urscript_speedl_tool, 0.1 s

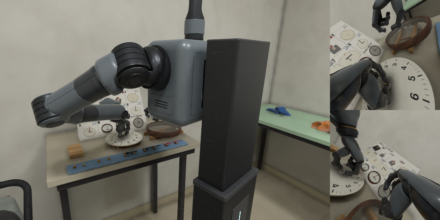R -77 375 1126, -36 91 22, -78 -42 46, 8, tips 17 29 108, 25 63 108, 6 44 75, -13 40 66. L -222 445 1022, -1 100 -1, -21 -1 -98, 5, tips 17 -30 107, 25 -59 109, 6 -44 69, -13 -40 61. Base. Camera 483, 0 27 96, 100 -1 0

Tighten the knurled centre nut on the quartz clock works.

speedl(in_tool([0.000, 0.000, 0.000, 0.00, 0.00, 0.00]), a=5) # right
rq_move(234) # right
set_thumb([0.000, 0.000, 0.000]) # right
set_index([0.000, 0.000, 0.000]) # right
set_middle([0.000, 0.000, 0.000]) # right
set_ring([0.000, 0.000, 0.000]) # right
speedl(in_tool([0.000, 0.000, 0.000, -0.03, -0.02, 1.49]), a=5) # left
rq_move(255) # left
set_thumb([0.000, 0.000, 0.000]) # left
set_index([0.000, 0.000, 0.000]) # left
set_middle([0.000, 0.000, 0.000]) # left
set_ring([0.000, 0.000, 0.000]) # left
set_base([0.000, 0.000, 0.00])
